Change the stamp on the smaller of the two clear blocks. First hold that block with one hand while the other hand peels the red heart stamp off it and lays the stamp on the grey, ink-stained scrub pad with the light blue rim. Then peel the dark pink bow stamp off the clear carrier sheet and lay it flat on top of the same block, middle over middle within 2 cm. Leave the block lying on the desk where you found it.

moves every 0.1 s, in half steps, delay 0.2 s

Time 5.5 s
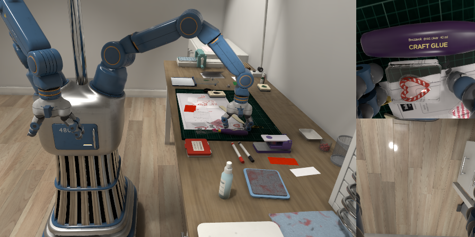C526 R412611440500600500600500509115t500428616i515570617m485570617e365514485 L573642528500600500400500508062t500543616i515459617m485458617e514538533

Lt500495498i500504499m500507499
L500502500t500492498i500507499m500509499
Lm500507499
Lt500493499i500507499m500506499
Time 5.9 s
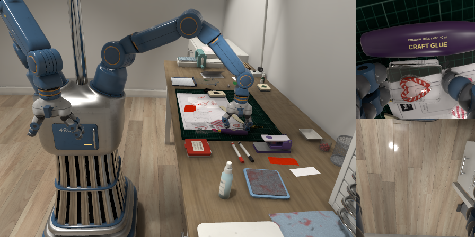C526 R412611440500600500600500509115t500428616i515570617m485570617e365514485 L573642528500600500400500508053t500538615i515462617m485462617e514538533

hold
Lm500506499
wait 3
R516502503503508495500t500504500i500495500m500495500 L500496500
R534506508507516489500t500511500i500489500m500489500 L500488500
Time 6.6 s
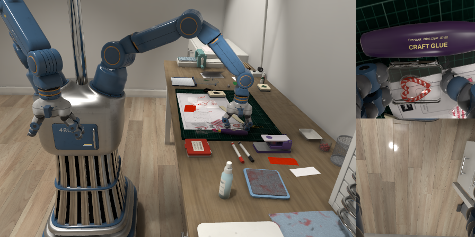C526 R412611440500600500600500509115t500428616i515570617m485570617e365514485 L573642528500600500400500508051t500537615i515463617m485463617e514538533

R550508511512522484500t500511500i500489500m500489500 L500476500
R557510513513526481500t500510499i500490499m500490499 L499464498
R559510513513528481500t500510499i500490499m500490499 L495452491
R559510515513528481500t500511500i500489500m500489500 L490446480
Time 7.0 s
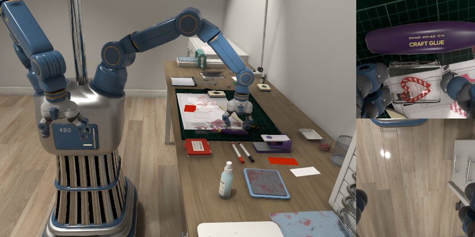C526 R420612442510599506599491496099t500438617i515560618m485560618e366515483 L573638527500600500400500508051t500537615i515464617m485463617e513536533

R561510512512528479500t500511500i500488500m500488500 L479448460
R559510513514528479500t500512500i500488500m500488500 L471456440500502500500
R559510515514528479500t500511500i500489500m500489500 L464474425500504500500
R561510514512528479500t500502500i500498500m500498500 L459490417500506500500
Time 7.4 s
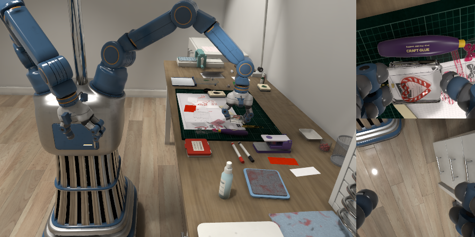C526 R434615445526596512594478473076t500450616i515548618m485548618e369519479 L570627521500600500400500508051t500537615i515464617m485463617e508529532

R561510514512528479500t500508499i500493499m500493499 L455498411501506502500e483490474
R559510513513528481500t500504500i500497500m500497500 L455498410499504503500e485492471
R559510515515528481500t500506499i500495499m500495499 L453498410498504501500e483494466
R559508515512528479500t500501500i500499500m500499500 L454500408500506500500
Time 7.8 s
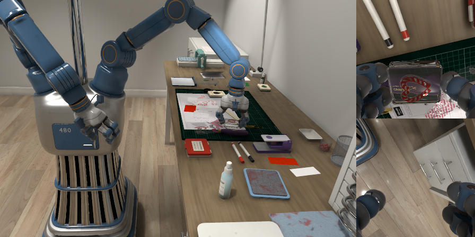C526 R447617448543589514582469452060t500458616i515541617m485541617e371524476 L561625502500600500401500512051t500537615i515464617m485463617e503524526

R559510515512528479500 L455502410500506500500
R559510515512528479500 L455500410500506500500
R559510515513528481500 L455500410500506500500
R559510515513526481500 L455500410
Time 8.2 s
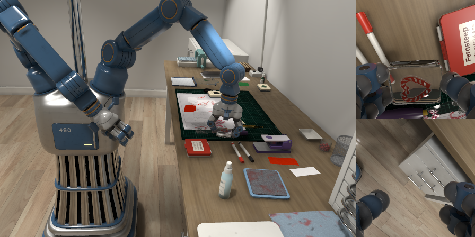C526 R460619451558581512564464432056t500460616i515539617m485539617e373528473 L550625482500600500401500516051t500537615i515464617m485463617e500524518

R561510514512528479500 L453502412498504501500
R559510513514528479500 L456504413498506501500
R558512511514528479500 L459518418500504500500
R561514508512528479500 L462534426500502500500
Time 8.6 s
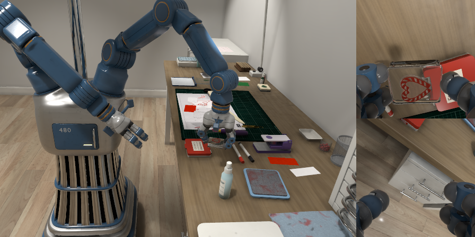C526 R473622454571570505542464417056t500460616i515539617m485539617e375536469 L540626462500600500402500520051t500537615i515464617m485463617e496526508

R563518505512528479500 L472546444500502500500
R562520503512528479500 L482548462
R561524495512528479500 L488542475
R563526493513526481500 L490534482
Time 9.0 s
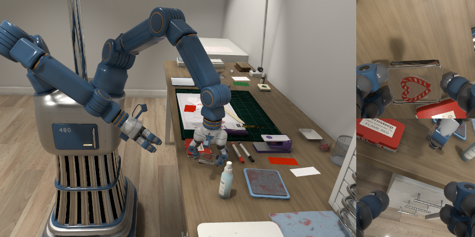C526 R487626455581558496518468407056t500460616i515539617m485539617e378549464 L533634448500600500402500522051t500537615i515464617m485463617e493533498

R556528491511526482500 L495526491
R549526491510522484500 L497520499
R539520490508518487500 L500514500
R527514493505514490500 L500512500
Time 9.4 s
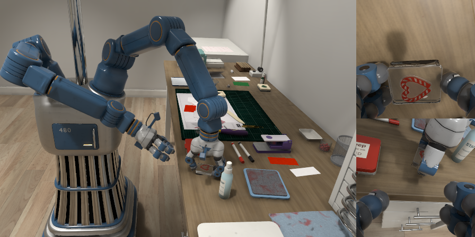C526 R500632454586548484495476403056t500460616i515539617m485539617e383568462 L531641445500600500402500522051t500537615i515464617m485463617e493539493

R514508498
hold
hold
hold
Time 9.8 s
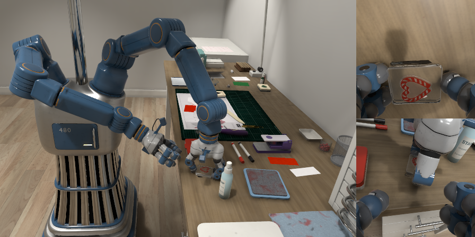C526 R505634452587544479486480403056t500460616i515539617m485539617e386579463 L531643444500600500402500522051t500537615i515464617m485463617e493541492

R500500500
Lt500495499i500505499m500504500
Lt500498500i500502500m500501500
L499500503t500501500i500499500m500499500
Lt500501500
L501498502t500502500i500498500m500498500
L501494502t500503500i500497500m500497500
L500488500t500506500i500494500m500494500
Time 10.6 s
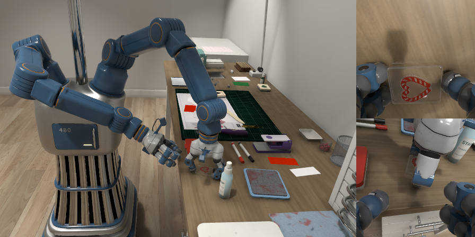C526 R505634452587544479486480403056t500460616i515539617m485539617e387579463 L531643444500600500402500522053t500538616i515463617m485462617e493541493

L502474499t500506500m500495500
R502498499 L504462499500504500500
R514498498 L512452498501512502500
R528500495 L520450496501518504500
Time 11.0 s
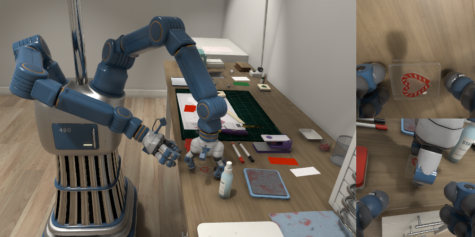C526 R505634452587544479486480403056t500460616i515539617m485539617e387579463 L531640444500600500402500522062t500543616i515459617m485458617e493539493

R539502492 L523456495501520504500
R543502491 L523464495501520504500
R539500490 L518472496501518504500
R529500493 L511478496501514502500
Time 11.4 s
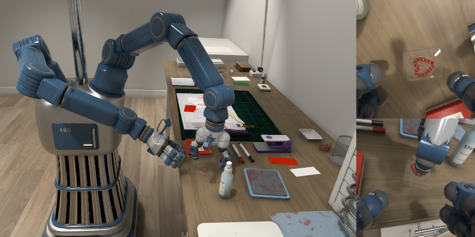C526 R510634451587544479487480403056t500460616i515539617m485539617e392579465 L535630444498600501406498533066t500545616i515457617m485457617e494537496

R516500497 L506488498
L503496501
hold
hold
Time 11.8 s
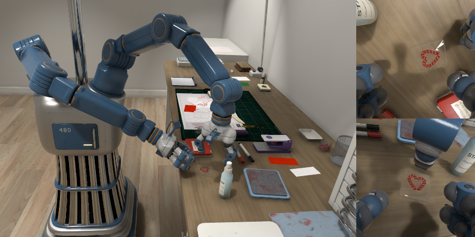C526 R517635449587544479487480403056t500460616i515539617m485539617e399579469 L538625443496600501410496542066t500545616i515457617m485457617e495538496

hold
Lt500504502i500496502m500496502
Lt500513504i500487503m500487503
Lt500520502i500480502m500480502
Lt500521499i500480500m500480500
Li500483497m500483497
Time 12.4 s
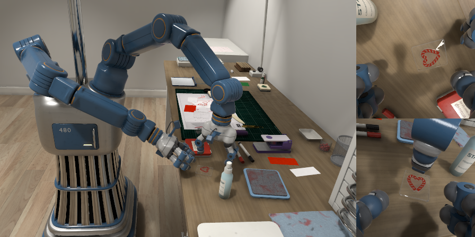C526 R517635449587544479486480403056t500460616i515539617m485539617e399579469 L538625443496600501409496542080t500552619i515449620m485449619e495538496

Lt500509497
Li500495498
hold
Lt500500499i500502500m500502500
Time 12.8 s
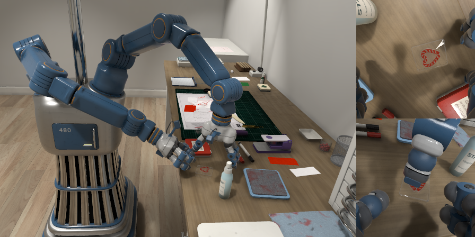C526 R517635449587544479486480403056t500460616i515539617m485539617e399579469 L538625443496600501409496542115t500570617i515431618m485431618e495538496

R506502498 Lt500492500i500508500m500509500
R512506498499500498500 Lt500488500i500511500m500512500
R520510498 Lt500489499i500510499m500511499
R524512497 Lt500490499i500510499m500510499
R524514497 Lt500489500i500510500m500511500
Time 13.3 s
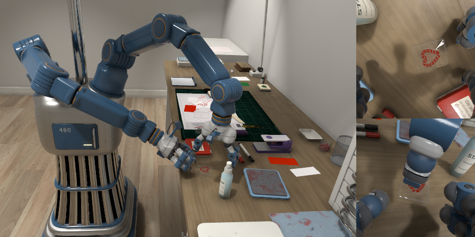C526 R518635449588543479486480403056t500460616i515539617m485539617e400581470 L538625443496600501409496542105t500565617i515437618m485438618e495538496

R522518497 Lt500488499i500511499m500512498
R516518497 Lt500488497i500512497m500512496
R510516499501500497500 Lt500488495i500512495m500513494
R506510498 Lt500487493i500513493m500514494
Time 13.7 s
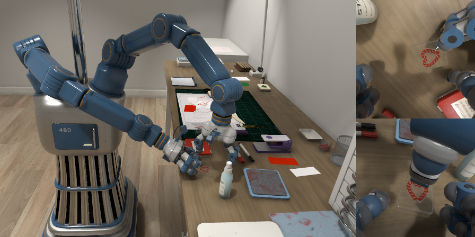C526 R523639448588543479486480403056t500460616i515539617m485539617e406584475 L538625443496600501409496542081t500552616i515449618m485450617e495538496

R504508499 Lt500488494i500513494m500513495
R503504501 Lt500489496i500512496m500511497
Lt500500499i500501500m500500499
Lt500496498i500504499m500503499
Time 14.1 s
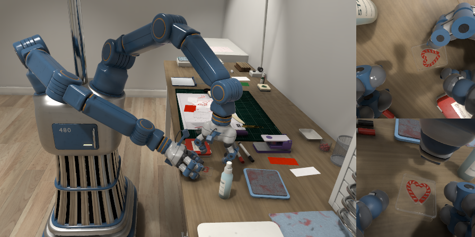C526 R525642447588542479486481403056t500460616i515539617m485539617e408588477 L538625443496600501409496542051t500538610i515463611m485465611e495538496

Lt500495500i500504500m500503500
Lt500496498i500503498m500503499
Lt500496498i500504498m500504499
Rt500503500i500498500m500498500 L498500501t500499500i500501500m500501500
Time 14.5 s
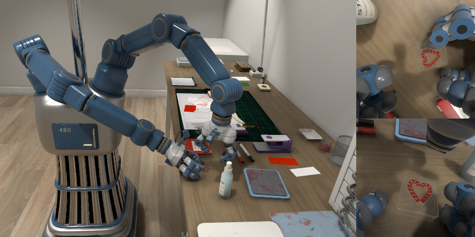C526 R525642448588542479486480403056t500460616i515539617m485539617e408588478 L538625443496600501409496542039t500531608i515470610m485470609e495538496

R499500498t500505500i500492500m500492500 L497506503t500498500i500502500m500502500
R501500496i500490500m500490500 L494512506t500500501m500501500
Rt500505500i500495500m500495500 L492514509i500501500
R500498500t500505500i500495500m500495500 L492512509
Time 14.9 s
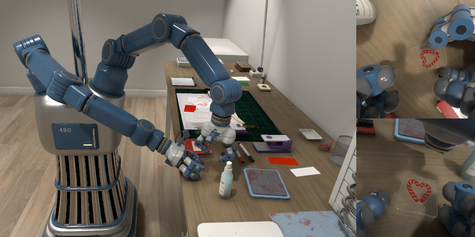C526 R525642447588542479486480403050t500463616i515535617m485535617e408588478 L538626443496600501409496542035t500529607i515472609m485472609e495538496

Rt500501500i499500500m500499500 L492512509
Rt500502499i500498499m500497499 L494514508
Rt500503498i500498499m500496498 L494514508
Rt500504499 L492514509
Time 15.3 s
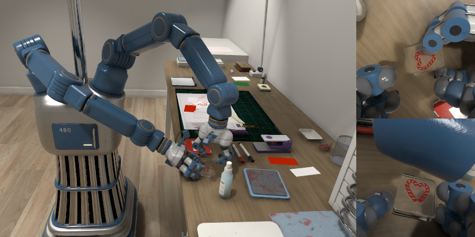C526 R525642447588542479486480403043t500466616i515531617m484532618e409588478 L536629445496600501409496542034t500529608i515472609m485473609e495537497

Rt500504499i500497500m501495499 L492512507
L492512507
L495508506
hold
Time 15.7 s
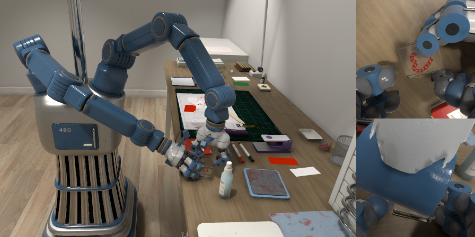C526 R525642447588542479486480403041t500467615i515528616m484532617e409588478 L535632446496600501409496542034t500529608i515472609m485473609e495537497

Rm501494499
hold
L500500500
L496508495
L491520492
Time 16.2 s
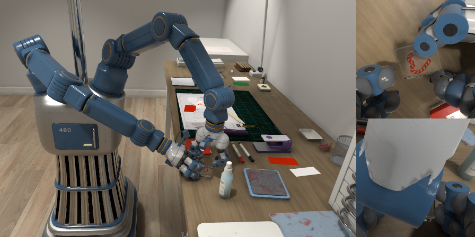C526 R525642447588542479486480403040t500467615i515527617m484532618e409588478 L534633447496600501409496542034t500529608i515472609m485473609e495537497

L489526491
L491528492
L494522494
L497518497
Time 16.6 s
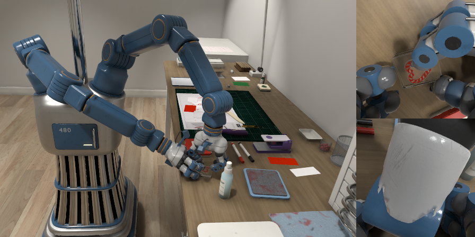C526 R525642447588542479486480403040t500467615i515527617m484532618e409588478 L533637446496600502409496542034t500529608i515472609m485473609e495539495

L497514499
L500510500
hold
Lt500500501i500500501
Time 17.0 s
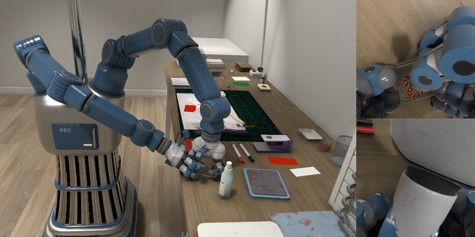C526 R525642447588542479486480403040t500467615i515527617m485532618e409588478 L532641444496600502409496542034t500529607i515472609m485473609e495542494

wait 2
L499508503t500496501i500504501m500504501
hold
L501508502t500495500i500505500m500505500
Lt500495500i500505500m500506500
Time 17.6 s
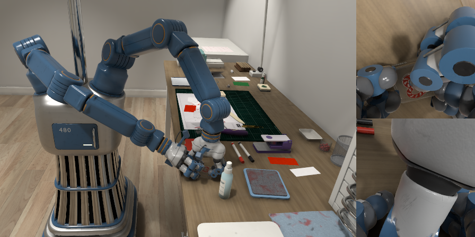C526 R525642447588542479486480403040t500467615i515527617m484532618e409589478 L532641444496600501409496542032t500528608i515474609m485474609e495542494

Lt500495500i500505500
Li500505500m500505500
Lt500496500i500505500m500505500
Lt500495500i500500499m500500499
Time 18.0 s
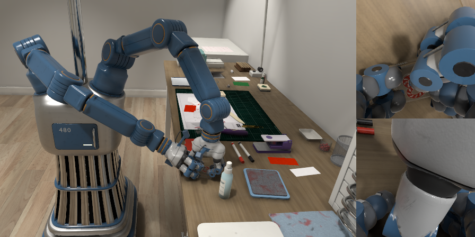C526 R525642447588542479486480403040t500467615i515527617m484532618e409589478 L532641444496600501409496542022t500523608i515479609m485479609e495542494

hold
Li500500499m500500499
Lt500499499i500502499m500502499
L503510501500500500500t500497498i500505498m500505498
Lt500495496i500507497m500507497
Lt500493496
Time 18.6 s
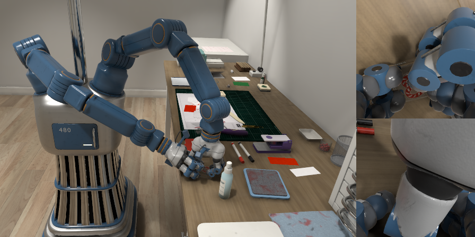C526 R525642447588542479486480403040t500467615i515527617m484532618e409589478 L531641444496600501409496542021t500521608i515479610m485478610e495542494

hold
Ri500499500m501493498
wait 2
L501500502
L503490501
L506476506
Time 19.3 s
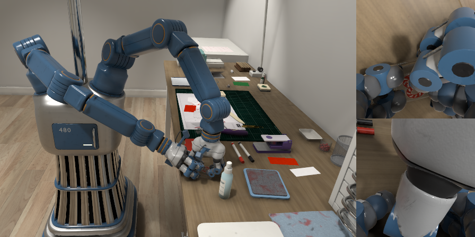C526 R525642447588542479486480403040t500467615i515526617m484532618e409589478 L532641444496600501410496542020t500522608i515480610m485479610e495542494

L510466512m503507496
L514456517
L520450517t500495498
L538454507499502498500t500497499i500499501m503506496
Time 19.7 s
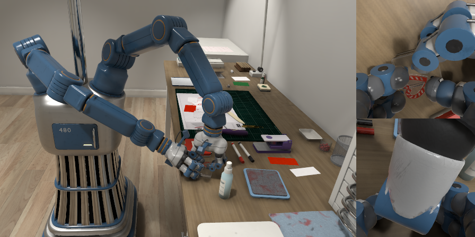C526 R525642447588542479486480403040t500467615i515526617m484531618e408588478 L533635446496600501409496542017t500520607i515485607m483478611e495539495

L561466495497504497500t500498499i500498501
L582482489495506491500m502506497
L595494489491510486500
L601502489489512485500t500497498
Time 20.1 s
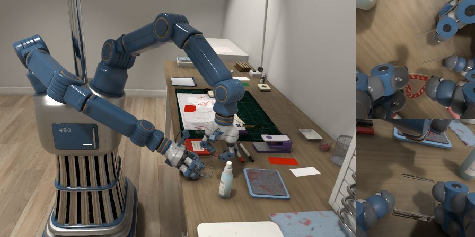C526 R525642447588542479486480403039t500467615i515526617m484531618e409588478 L544627447498600500410498544017t500521608i515484608m484478610e497538498

L602508491488512483500t500496498i500501500m501506497
L591520490488510483500t500495497
L577530490488508483500i500502499m501507496
L555536495491504486500t500494497
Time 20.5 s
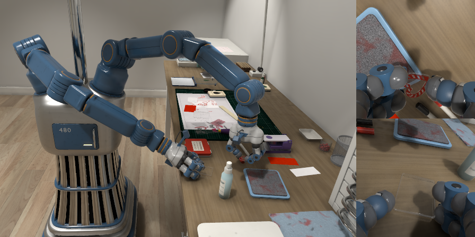C526 R525642447588542479486480403039t500467615i515526617m484531618e408588478 L565628444510599492415512551018t500521608i515484608m484479610e503551498

L534538495493500490500t500494496i500502499m502508495
L518532496496500493500t500495497i500501500
L510526499t500497498i500499500m502506496
L504522499499500498500i500498501m502506497
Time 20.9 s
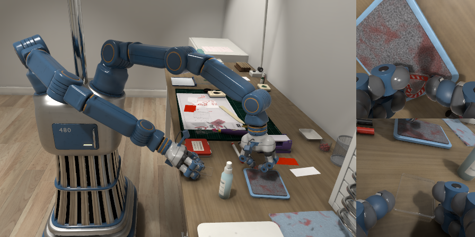C526 R525642447588542479486480403039t500467615i515526617m484531618e408588478 L576635443518597486418523552017t500521608i515485607m484478611e507564498

L500516500497500499500
L498508501
hold
hold
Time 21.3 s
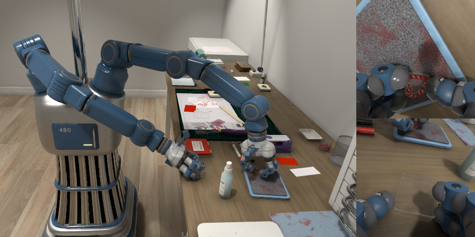C526 R525642447588542479486480403039t500467615i515526617m484531618e409588478 L577640443519597485418524552017t500521608i515484608m485478611e508568498

Lt500499499m501503498
L500496500t500499500m500501500
L500494500t500501500i500499500m500499500
L500494500t500502500i500498500m500498500
Lt500503500i500497500m500497500
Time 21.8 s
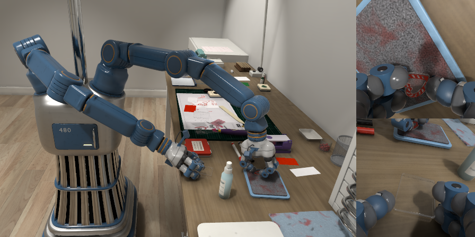C526 R525642447588542479486480403039t500467615i515526617m484531618e409588478 L577640443519597485418524552017t500521608i515484608m485479610e508568498

L500494500t500507500i500491501m500493500
L500488500i500491501m500495499
L498480501
L490470503503498503500m500499499
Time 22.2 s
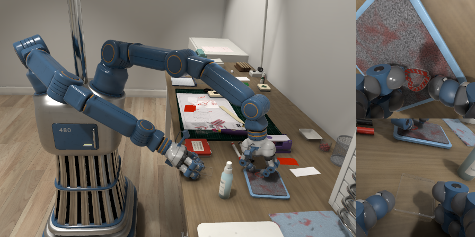C526 R525642447588542479486480403039t500467615i515526617m484531618e409588478 L577638443519597485418524552026t500525608i515479608m485475610e508567498

L482462504504496507500
L467462502505490509500
L453464502506486513500
L440472502509482514500
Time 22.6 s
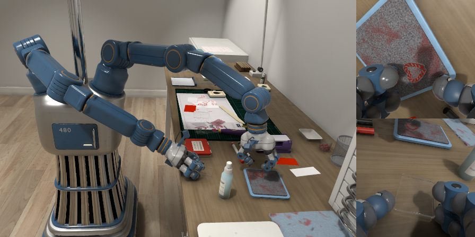C526 R525642447588542479486480403039t500467615i515526617m484531618e409588478 L574632443516598487416521551033t500529608i515474609m485473609e507563498

L434482504509478514500
L434486502509478514500
L440488502509482514500i500499500
L450492501508486512500
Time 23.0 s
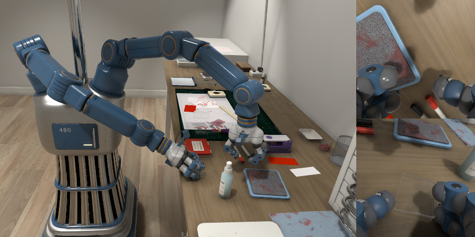C526 R525642447588542479486480403039t500467615i515526617m484531618e409588478 L561627444508600495408509538033t500529608i515474609m485473609e503551497

L465494501505488509500
L482498502
L494498502
hold
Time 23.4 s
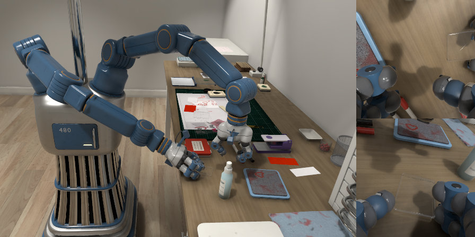C526 R525642447588542479486480403039t500467615i515526617m484531618e409588478 L551625444500600500404500529033t500529608i515473609m485473609e499546496

hold
Li500500501
Lt500505504i500495504m500495504
Lt500518510i500482510m500481510
Lt500532510i500466510m500466510
Lt500537504i500462504m500462504
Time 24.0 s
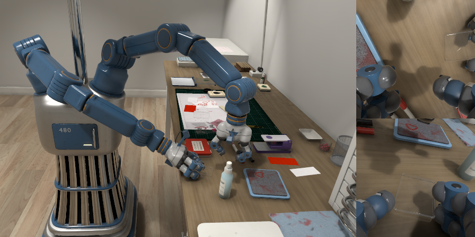C526 R525642447588542479486480403039t500467615i515526617m484531618e409588478 L551625444500600500404500529035t500529609i515472610m485472610e499545496

hold
hold
Lt500508497i500493498m500493498
hold
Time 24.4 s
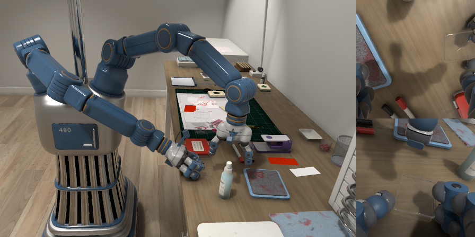C526 R525642447588542479486480403039t500467615i515526617m484531618e409588478 L551625444500600500404500529105t500564618i515437620m485437620e499545496

Rt500503500m501495498 Lt500501499i500502499m500502499
R499500503t500501500m500498500 Lt500492500i500509500m500508500
R499500504t500499500i500501500m500501500 Lt500488500i500512500m500511500
R501498504i500502500m500501500 Lt500489500i500511500m500511500
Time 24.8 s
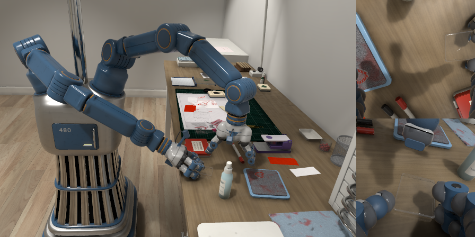C526 R525642447588542479486480403040t500467615i515526617m484531618e409588478 L551625444500600500404500529115t500571616i515431618m485431618e499545496

R501498504t500498500i500503500m500502500 Lt500490499i500510499m500510499
R493496504t500497500i500503500m500502500 Lt500490499i500511499m500510499
R484492503t500494500i500508501m500506500 L498500501t500489500i500511500m500511500
R475488506i500509500 L492500501t500499500i500501500m500501500
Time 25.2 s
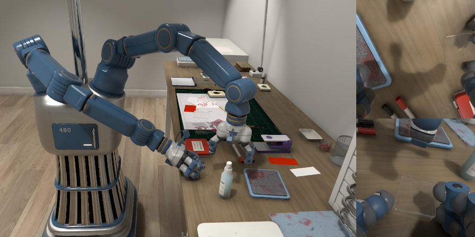C526 R525642448588542479486480403042t500465616i515527617m484533618e408588478 L551625444500600500404500529093t500559616i515444618m485443618e499545496

R467486508t500497500i500508500m500504499 L487500500500498500500t500495500i500504500m500504500
R455482510i500506500 L482502502500496500500t500496500i500504500m500504500
R445480513 L473506502t500497500i500503500m500502500
R442480514 L467506502500496500500t500493500i500506500m500506500
